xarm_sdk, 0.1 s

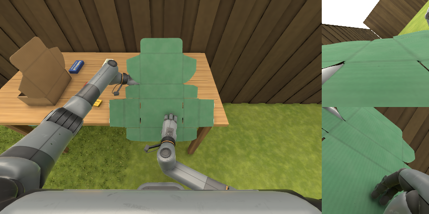R 457 -31 17, 60 -2 -80, 78 -21 59, 64, tips 18 6 124, 27 87 125, 6 87 125, -16 88 121. L 679 88 69, 23 -45 -86, -3 88 -47, 0, tips 16 -41 123, 24 -52 125, 6 -50 124, -13 -52 121. Base. Head 0 54. Camera 122 0 643, 58 0 -81, 0 -100 0
right.set_servo_cartesian([457.3, -31.1, 17.1, 143.4, -6.4, 79.6])
right.set_gripper_position(569)
right.move_thumb(18.1, 5.8, 123.6)
right.move_index(27.2, 86.6, 124.8)
right.move_middle(5.6, 86.6, 124.5)
right.move_ring(-16.2, 87.6, 121.0)
left.set_servo_cartesian([678.5, 88.1, 69.1, -151.5, 10.9, -172.0])
left.set_gripper_position(0)
left.move_thumb(16.2, -40.5, 123.2)
left.move_index(23.9, -51.6, 124.7)
left.move_middle(5.6, -50.5, 124.1)
left.move_ring(-13.0, -51.5, 121.3)
base.move(0.0, 0.0, 0.0)
head.move(0.1, 54.2)

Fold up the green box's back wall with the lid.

right.set_servo_cartesian([462.2, -31.1, 15.6, 152.6, -4.6, 78.8])
right.set_gripper_position(573)
right.move_thumb(16.9, 5.8, 123.6)
right.move_index(27.3, 87.0, 124.9)
right.move_middle(5.6, 87.5, 124.5)
right.move_ring(-16.5, 87.5, 121.0)
left.set_servo_cartesian([674.0, 87.4, 70.8, -152.9, 8.6, -171.5])
left.move_thumb(16.8, -42.9, 122.5)
left.move_index(23.9, -49.2, 124.5)
left.move_middle(5.6, -49.7, 123.5)
left.move_ring(-13.0, -51.9, 121.3)
base.move(0.2, 0.0, 0.0)
head.move(0.0, 54.2)
